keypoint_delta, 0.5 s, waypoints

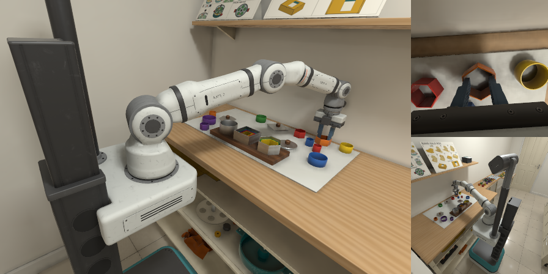R 555 397 876, 5 100 5, 67 0 -75, 32. Base. Camera 433, 2 43 90, 100 -4 0

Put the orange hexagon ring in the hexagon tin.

R461441484502499506501499493
